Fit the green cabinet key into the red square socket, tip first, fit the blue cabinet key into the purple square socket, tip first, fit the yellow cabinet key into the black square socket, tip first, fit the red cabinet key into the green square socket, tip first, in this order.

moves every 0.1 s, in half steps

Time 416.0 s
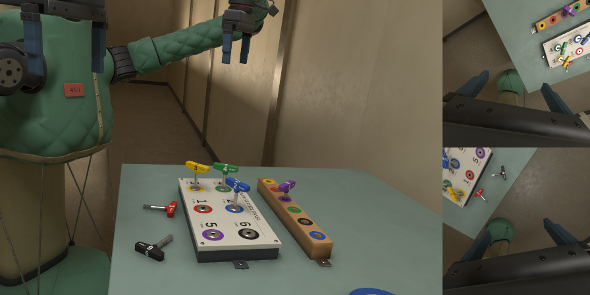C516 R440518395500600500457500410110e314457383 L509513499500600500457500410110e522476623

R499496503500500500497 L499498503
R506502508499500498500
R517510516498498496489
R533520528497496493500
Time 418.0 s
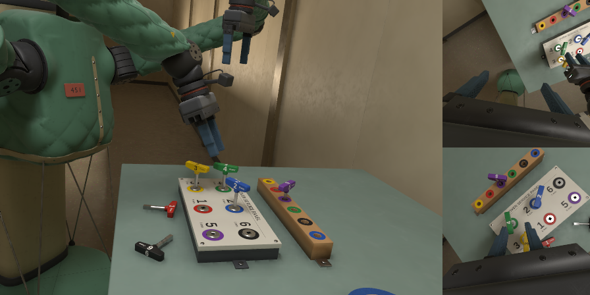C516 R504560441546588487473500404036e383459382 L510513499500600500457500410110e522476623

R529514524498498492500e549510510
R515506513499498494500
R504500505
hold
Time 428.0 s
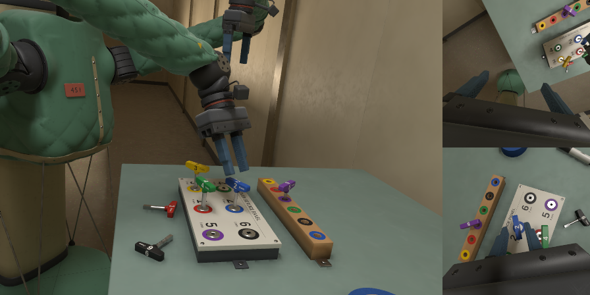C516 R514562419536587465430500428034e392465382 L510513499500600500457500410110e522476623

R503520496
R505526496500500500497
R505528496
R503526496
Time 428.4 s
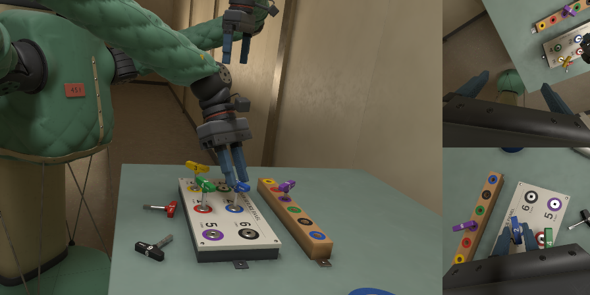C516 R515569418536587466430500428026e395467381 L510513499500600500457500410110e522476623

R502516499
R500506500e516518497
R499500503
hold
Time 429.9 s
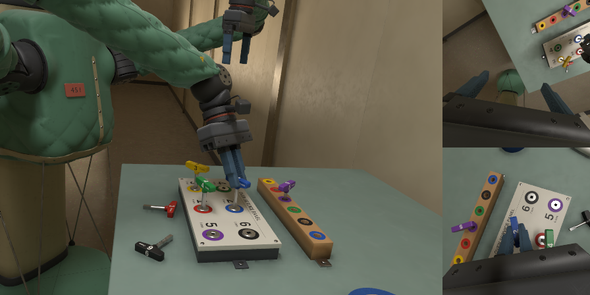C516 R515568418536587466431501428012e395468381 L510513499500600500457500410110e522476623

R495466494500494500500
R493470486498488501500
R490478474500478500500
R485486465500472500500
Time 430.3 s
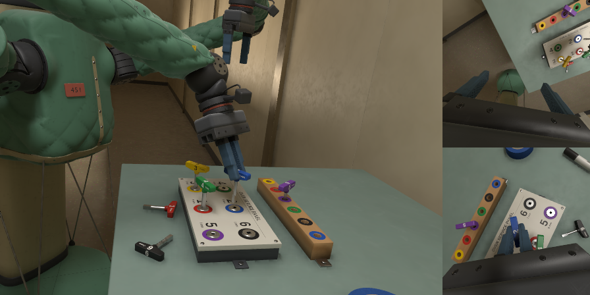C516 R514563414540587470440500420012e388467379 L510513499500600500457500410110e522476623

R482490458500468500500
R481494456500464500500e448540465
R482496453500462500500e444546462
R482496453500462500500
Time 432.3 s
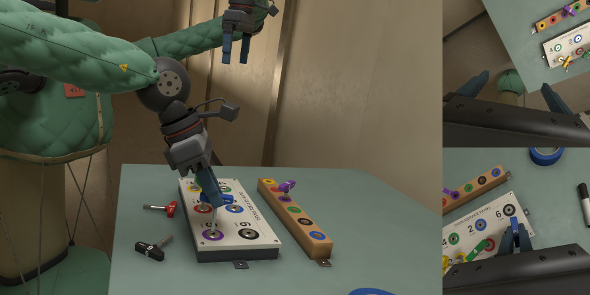C516 R505566391549587499497501400012e358487364 L509513499500600500457500410110e522476623

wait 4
R497496504
hold
hold
hold
R500496504498498501500
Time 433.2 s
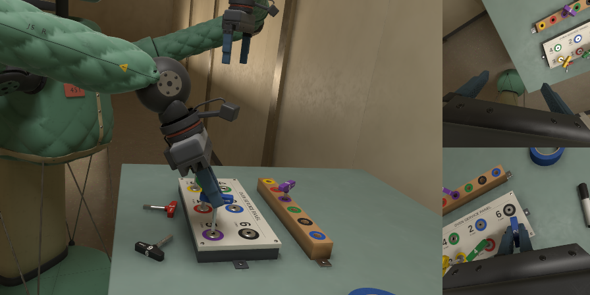C516 R505566391549587499497501400012e358487364 L509513499500600500457500410110e522476623

R500498504
R499500503498500501500
R498502501
R499502503
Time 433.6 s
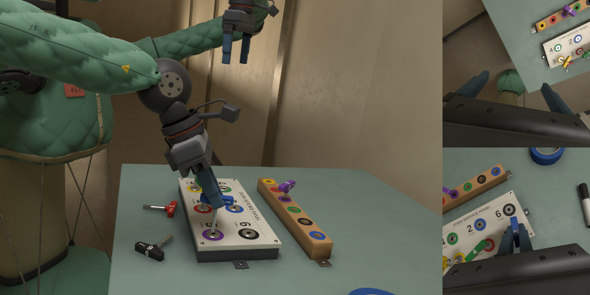C516 R505567391549587499498500400012e358486364 L510513499500600500457500410110e522476623

R499504503
R499504503
R499506503
R497506504
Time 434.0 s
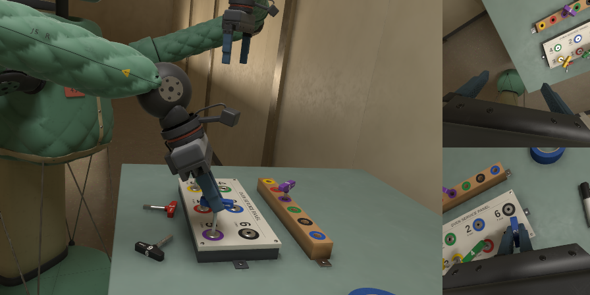C516 R505569391549587499498500400012e359487364 L509513499500600500457500410110e522476623

R497508504
R497506504e520492506
R497508504e522480509
Re521484508
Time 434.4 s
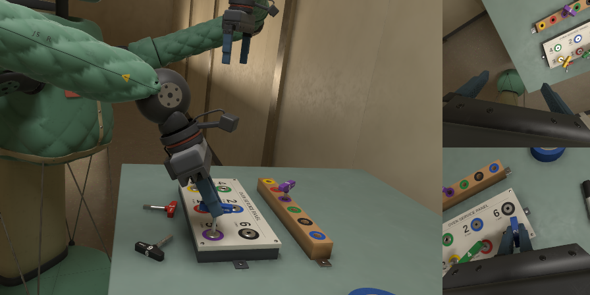C516 R505571391549587499498500400012e360485364 L509513499500600500457500410110e522476623

R497498504
R499496503
hold
hold
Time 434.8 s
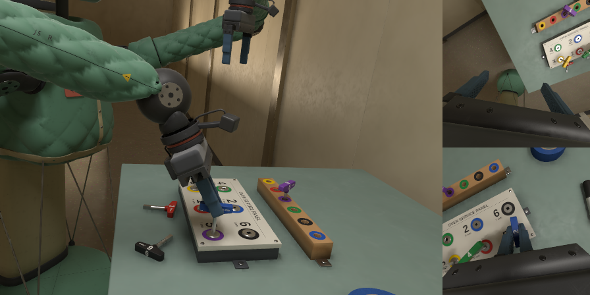C516 R505571391549587499498500400012e360484365 L510513499500600500457500410110e522476623

hold
R497496504500500500524
hold
hold
hold
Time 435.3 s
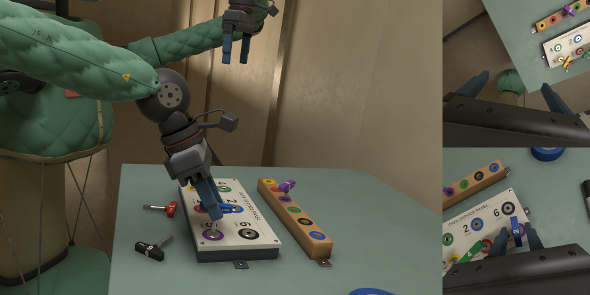C516 R505571391549587499498500400036e360484365 L509513499500600500457500410110e522476623

hold
hold
R496484502
R493470503
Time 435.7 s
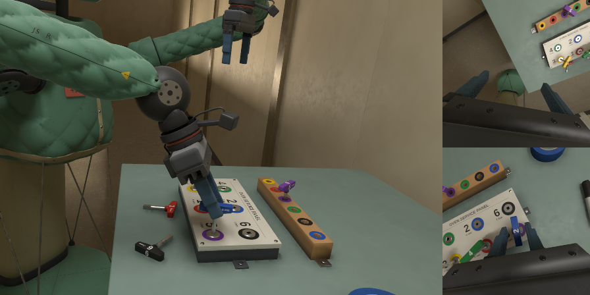C516 R505569391549587499498500400036e360484365 L510513499500600500457500410110e522476623

R490448507
R488432512498502501500 L497496504
R486420527499506498500
R486424540500512500500
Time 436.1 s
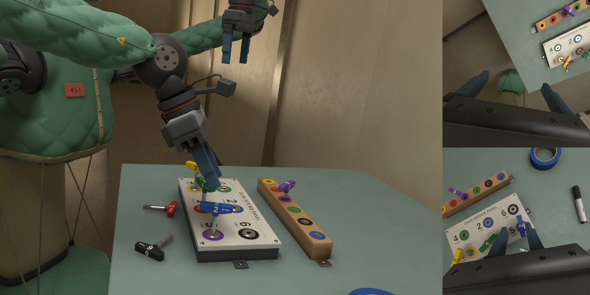C516 R502556394550587497495500400036e355479366 L509513499500600500457500410110e522476623

R484436559500518500500
R482452575500522500500e522456523
R479472587500524500500e532456525
R478488597500526500500e544452528
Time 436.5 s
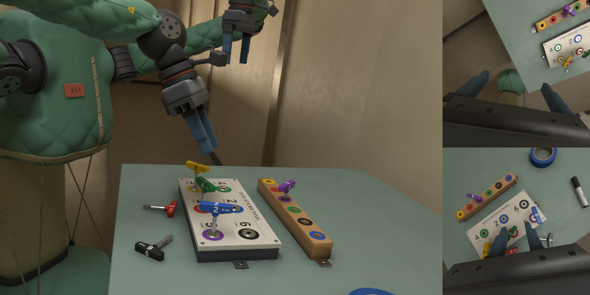C516 R499548410548587489479500402036e357470371 L509513499500600500457500410110e522476623

R477506600500528500500e555450531
R477518595500528500500e565456533
R478534593500526500500e574462535
R479544585500524500500e580472533
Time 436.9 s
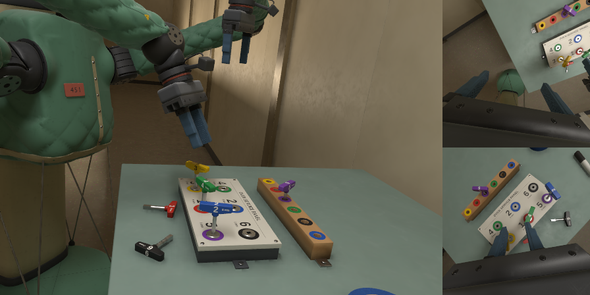C516 R494553429546587480460500408036e367460378 L509513499500600500457500410110e522476623

R482546573500520500500e577484527
R486542560500516500500e571508510
R489530538500510500500e553528495
R493518523500506500500e534532488
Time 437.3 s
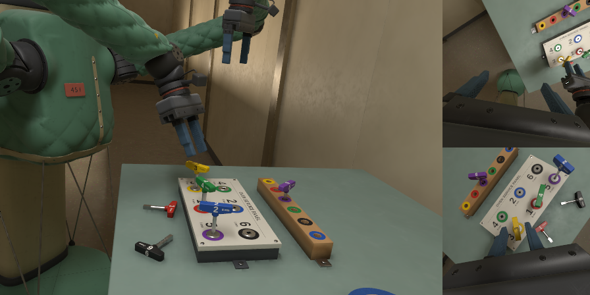C516 R492561439543587475451499413036e379459380 L510513499500600500457500410110e522476623

R496506511e521522492
Re514512496
hold
hold
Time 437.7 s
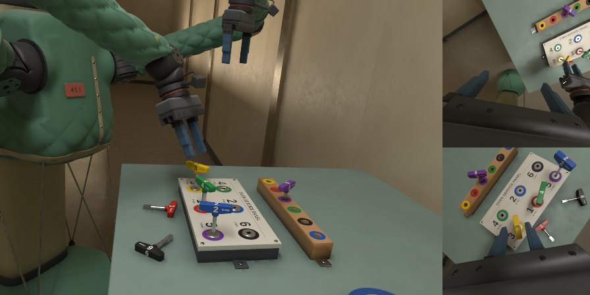C516 R492562440543587475450500413036e380461380 L509513499500600500457500410110e522476623

R500504500500500500497
R502510499500500500493
R504520498
R505526497500500500491
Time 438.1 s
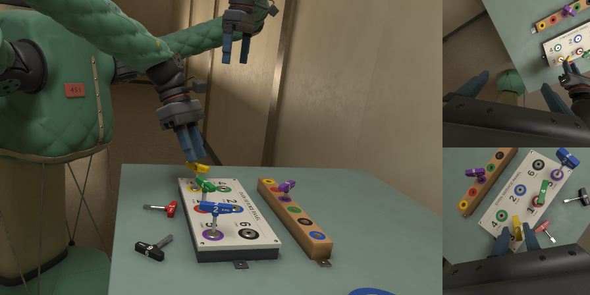C516 R493565440543587475450500413026e382462379 L509513499500600500457500410110e522476623

R505528497
R504524498
R502516499
R501508502
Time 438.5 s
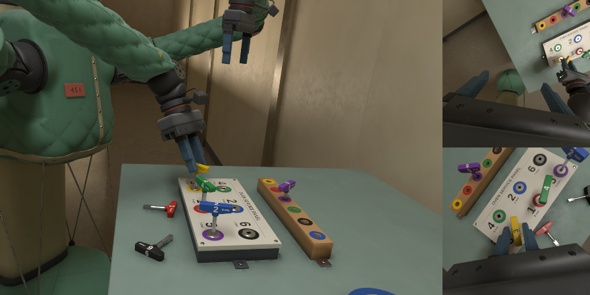C516 R494570439543587475450500413026e385465379 L509513499500600500457500410110e522476623

R501502502
hold
hold
R498496501499500498474
hold
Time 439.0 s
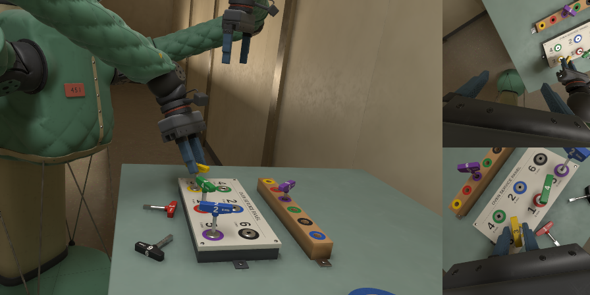C516 R494571439543586475450500413026e385465379 L509513499500600500457500410110e522476623

hold
R499498503
hold
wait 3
R499492503
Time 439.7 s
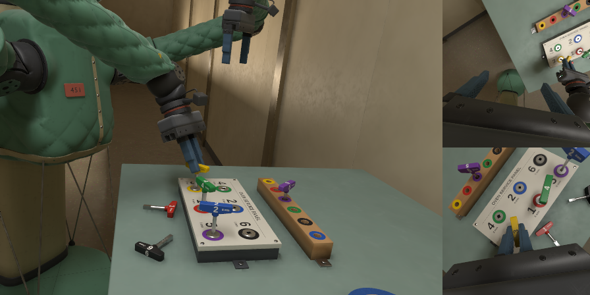C516 R494571439544586475450499413012e385465379 L509513499500600500457500410110e522476623

R499486503
R499476503
R502470499502498499500
R506468490502494499500
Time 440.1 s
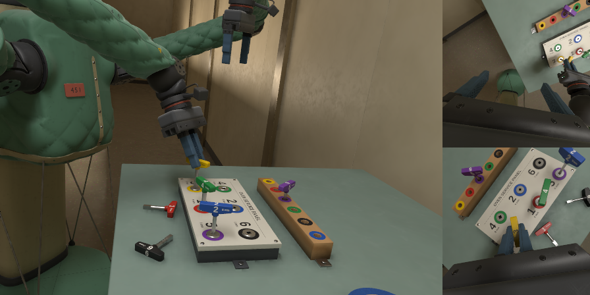C516 R494568439544586475450499413012e383463379 L509513499500600500457500410110e522476623

R514470478500488500500
R521478466500480500500e480522481
R530486455500472500500e477532475
R535492443500468500500e476536474
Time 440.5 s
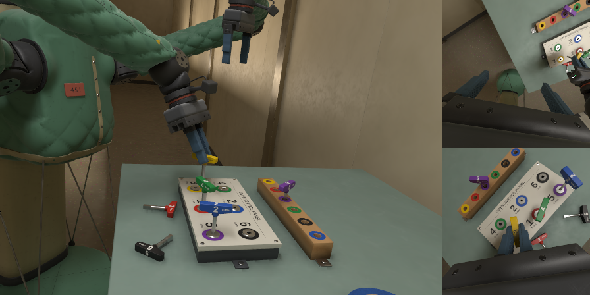C516 R498563432547587482463500407012e377466376 L509513499500600500457500410110e522476623

R540494439499464498500e482538475
R541494436499462498500e484540476
R541496438499462498500e492540479
R541496436500462500500e499544479
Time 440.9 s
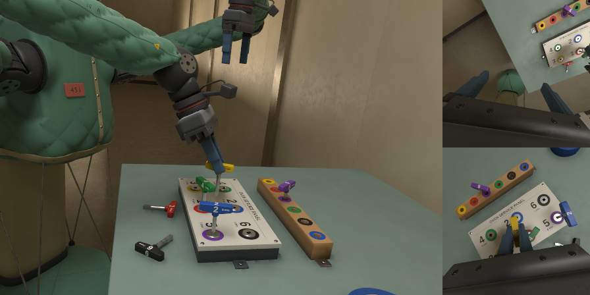C516 R507562419550586494489500401012e371473371 L509513499500600500457500410110e522476623

R541496436500460500500
R541494436499462498500
R540496439499462498500
R536498445499466498500e526528494
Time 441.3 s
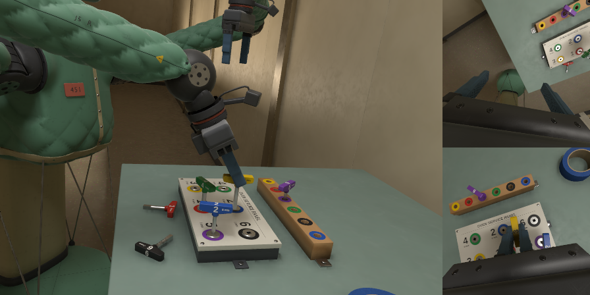C516 R516562405550586509516500401012e370482367 L509513499500600500457500410110e522476623

R530502452499470498500e530520499
R523504465497476499500e533508504
R515508475498484501500e532502507
R508508485500490500500e527502505
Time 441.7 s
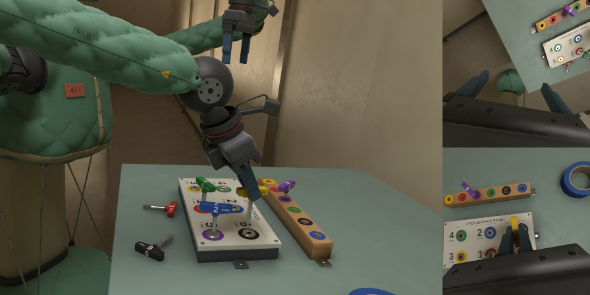C516 R521564397548586516533500405012e373483367 L509513499500600500457500410110e522476623

R504506494e522510500
R500504500
R499504503
hold
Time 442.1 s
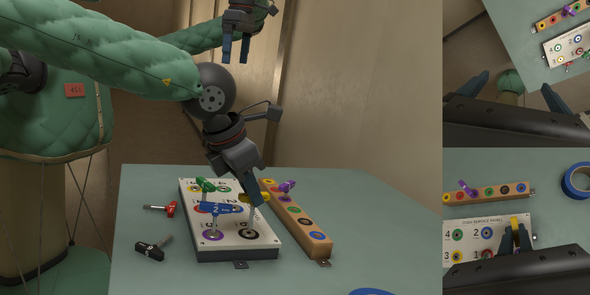C516 R522566395547586518535500406012e374483367 L509513499500600500457500410110e522476623

hold
hold
hold
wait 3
R497498504497500499500
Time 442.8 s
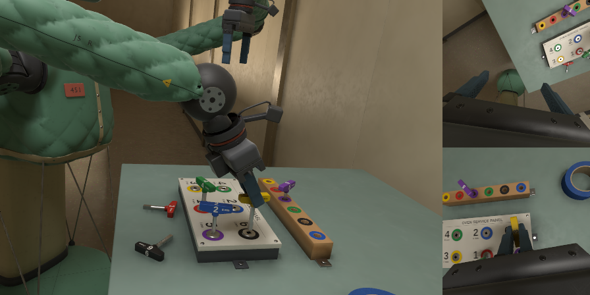C516 R522566395547586518535500406012e374483367 L509513499500600500457500410110e522476623

R496500502497498499500
R496500502
R498502501
R499502503
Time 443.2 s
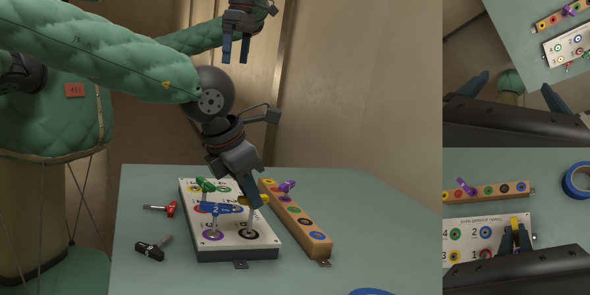C516 R521567395547586518536499407012e374484367 L509513499500600500457500410110e522476623

R499504503
R499504503
R499504503
R499506503
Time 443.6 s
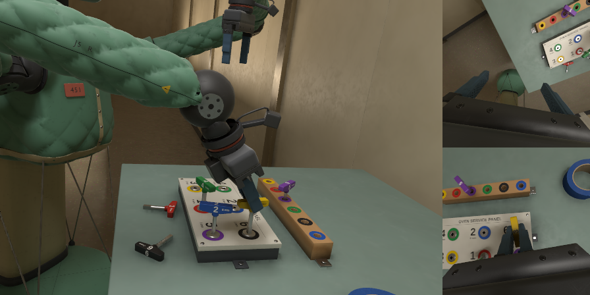C516 R521569395547586518536499407012e375484367 L509513499500600500457500410110e522476623

R499506503
R499506503
R499506503
R499504503
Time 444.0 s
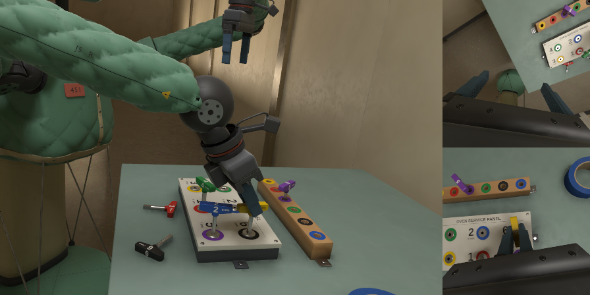C516 R521571395548586518536499407012e375485367 L509513499500600500457500410110e522476623

R499498503
R499498503498500501500
hold
hold
hold
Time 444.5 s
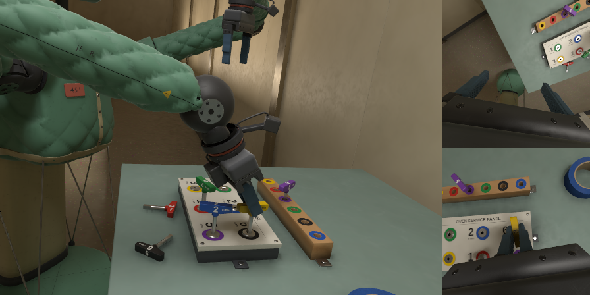C516 R522571395547586517536499407012e375484367 L509513499500600500457500410110e522476623

R499498503500500500524
hold
hold
hold
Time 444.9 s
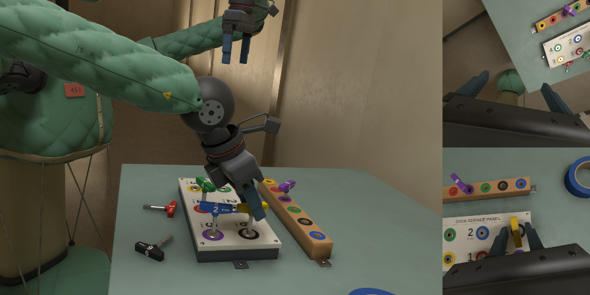C516 R522571395547586518536499407036e376485367 L509513499500600500457500410110e522476623

hold
hold
R494482501 L497500493495502498495
R491468500500500500497 L497504479488504499485
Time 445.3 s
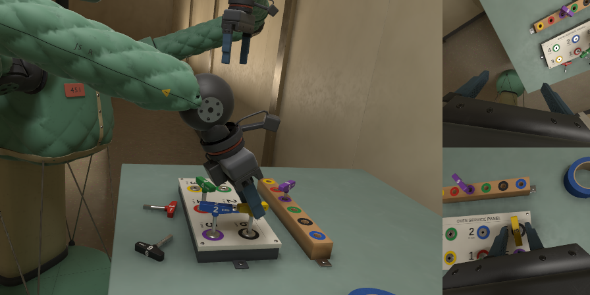C516 R521569395547586517536499407036e375484367 L509513497501600498456498410109e522476623

R486448502498502501500 L494510463481506498500
R481436507497504504500 L493514448473506495485
R467430515497506508500 L490518438469508495500e516532483
R455434526497510512497 L490518432465512497488e518538482
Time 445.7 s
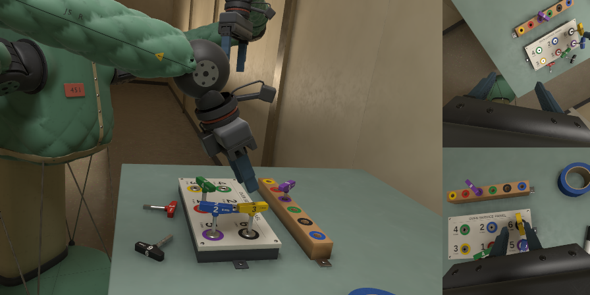C516 R516557397545588515533499406030e370479368 L508517485502598479451483414073e524480621

R441448539495514518500 L488518428463514496500
R431468546492518521500 L490516432464514495488
R424482554492520526500 L492516431463514497500
R418492557493522528500 L489516430463516497488e521554479
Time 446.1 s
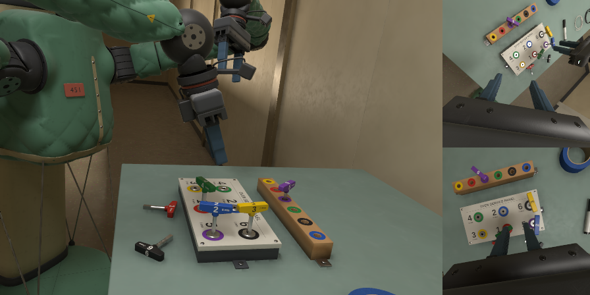C516 R502551406532595506521499402030e365467373 L506521471501590456443464426049e528489618

R415498558496522529500 L490518432465516497500e520556477
R411502560497522530500 L488514433465518497492e519558475
R415512558499522529500 L488512442469516499500e517560476
R420524556499520527500 L490510451475514499497e515550480
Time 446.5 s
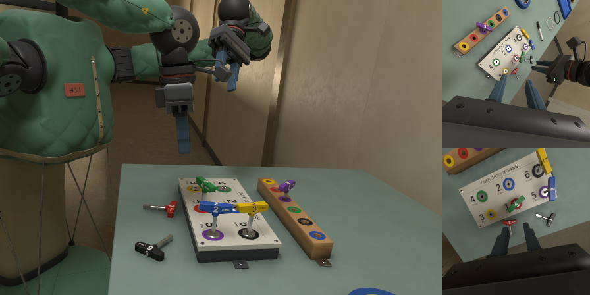C516 R485553418514599500505500400030e363457378 L503524457496578437434451443036e531498614

R432544548500516522500 L494506469482510500500
R446560539501514520500 L496502482488506499500
R463580529501510515500e550516498 L497498495
R475588518500506509500
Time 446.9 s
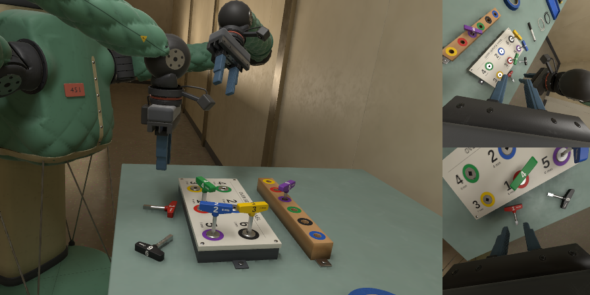C516 R475567424502600500496500400030e368456380 L503525453494574433432447449036e532503612

R485584510500504504500
R491570509e542542482
R496544506e530550475
R497526504500500500500e520544477
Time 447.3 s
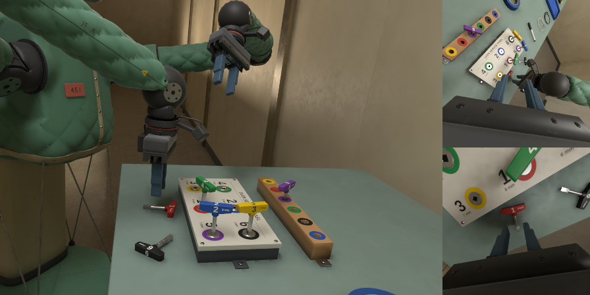C516 R473580425500600500495500400030e373463377 L503525453494574433432447449036e532502612

Re515526489
R497502504 L499498503
hold
hold
hold
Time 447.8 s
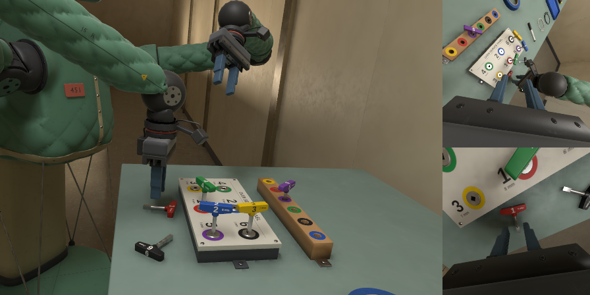C516 R473581425500600500495500400030e373466375 L503525453494574432432447449036e532503612

hold
L497496504
R500498500
hold
L497496504
R499496503
hold
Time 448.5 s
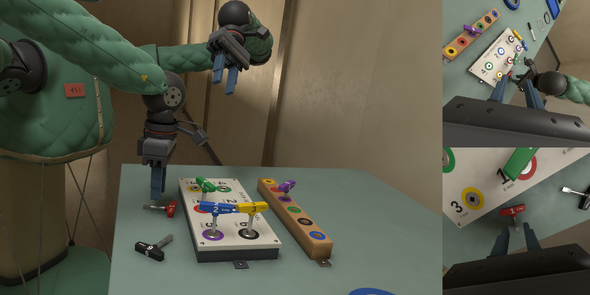C516 R473582425500600500495500400030e374466375 L502525453494574432432447449036e532502612

R499500503500500500497
R499506503500500500497
R499514503500500500497
R499520503
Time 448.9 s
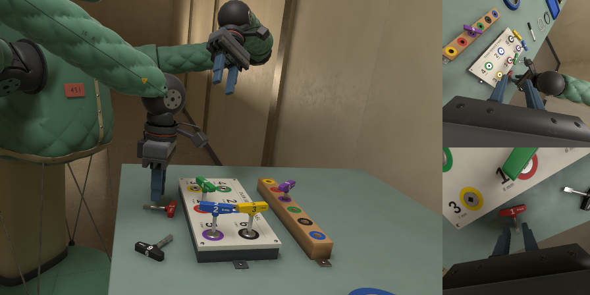C516 R473583425500600500495500400025e374466375 L502525453494574432432447449036e532502612

R500522504500498500497
R500522504
R499518503
R498514501
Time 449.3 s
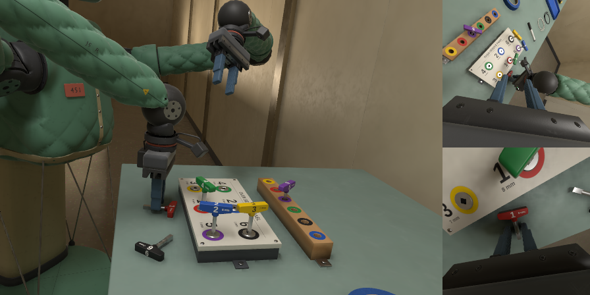C516 R473589425500600500496500400022e377468375 L502525453494574433432447449036e532502612

R499506503
R499502503
R499500503
hold
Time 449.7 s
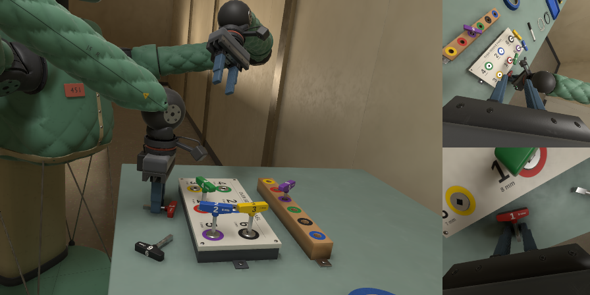C516 R473590425500600500496500400022e378469375 L502525454494574432432447449036e532502612

R499498503500500500478
hold
hold
R498496501
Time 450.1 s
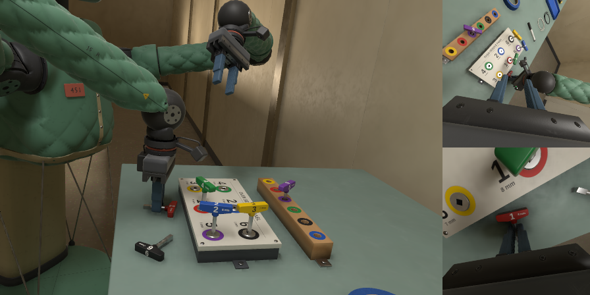C516 R473590426500600500496500400008e378469375 L502525453494574432432447449036e532502612

hold
hold
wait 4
R500496504
hold
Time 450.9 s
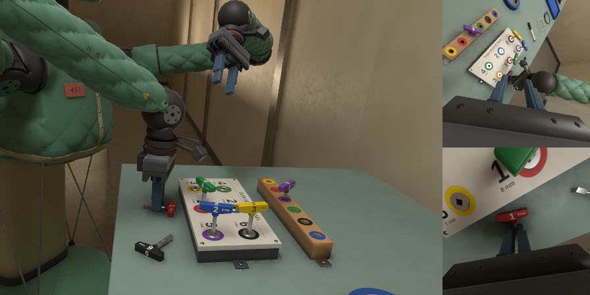C516 R473590426500600500496500400008e378469375 L502525453494574432432447449036e532502612

hold
hold
R498488501 L493502494
R499478503 L484508485
R499466503498498496500 L474518473
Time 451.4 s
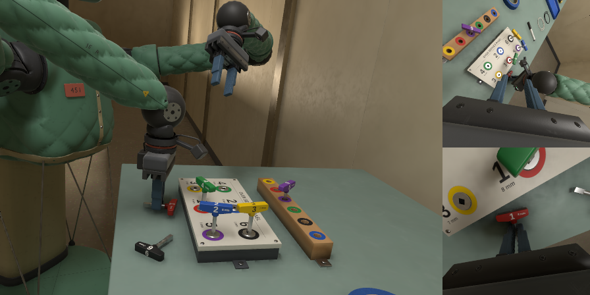C516 R473588426500600500496500400008e377468375 L501526452494574433432447449036e533503610

R502456504499496494500 L467524463
R507448506499492489500 L465526459e505508449
R511446508501488484500 L469522464e504510452
R513448509500484478500 L478514477e503512465
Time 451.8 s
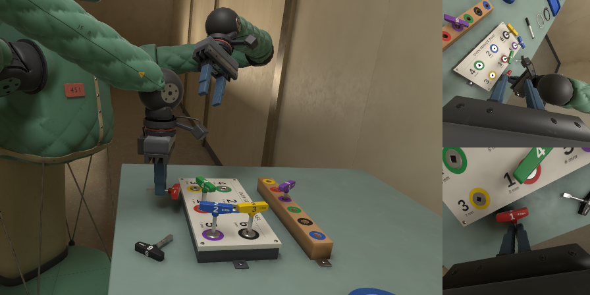C516 R475579426507600500501500400008e371466375 L495531444494574433432447449036e533503601

R514452511501482473500 L485508487e502512477
R518454514501478471500 L494502496e501506488
R518458514505478469500
R517460512505478469500
